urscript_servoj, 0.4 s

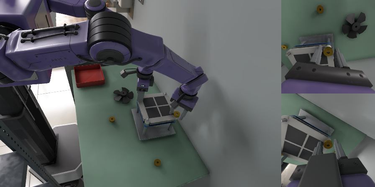R joints 116 19 17 63 -11 -67 -17, 625 -313 155, 0 0 -100, 67 -74 0, 40. L joints 91 -22 73 45 -49 -93 76, 490 -175 152, 0 0 -100, 30 95 -1, 40. Torso joints 814. Base. Camera 288 -655 696, 27 64 -71, 96 -27 13
servoj([2.0220, 0.3334, 0.2970, 1.1068, -0.1865, -1.1624, -0.2944]) # right
rq_move(147) # right
servoj([1.5819, -0.3770, 1.2689, 0.7918, -0.8531, -1.6258, 1.3213]) # left
rq_move(147) # left
set_torso([0.814])
set_base([0.000, 0.000, 0.0000])

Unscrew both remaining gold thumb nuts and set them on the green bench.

servoj([2.0456, 0.2059, 0.0975, 1.0997, 0.0791, -1.1230, 0.5600]) # right
servoj([1.5185, -0.3690, 1.3811, 0.7800, -0.9585, -1.7047, 0.3598]) # left
set_base([0.000, 0.000, 0.0001])
